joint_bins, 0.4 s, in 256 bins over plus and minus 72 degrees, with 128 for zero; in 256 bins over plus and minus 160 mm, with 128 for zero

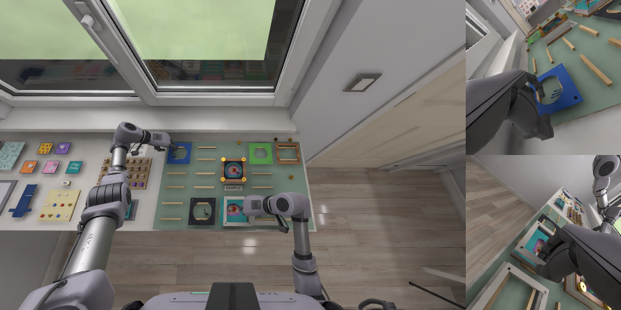R joints -20 2 121 -140 99 97, 235 -74 88, 0 1 -100, -2 100 1, 9, tips 15 33 124, 21 58 125, 5 57 125, -12 43 56, -28 40 51. L joints 39 25 27 -124 83 67, 548 346 38, 0 0 -100, -17 99 0, 21, tips 15 -22 108, 23 -71 110, 5 -44 74, -11 -40 66, -27 -38 59. Torso joints 667. Base. Head 0 69. Camera 216 0 814, 36 0 -93, 0 -100 0

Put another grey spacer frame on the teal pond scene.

128 125 126 126 127 126 0 128 128 128 128 128 128 128 128 128 128 128 128 128 128 128 128 128 128 128 128 128 55 128 128 128 128 128 128 128 128 128 128 128 128 128 128 128 128 128 128 128 128 128
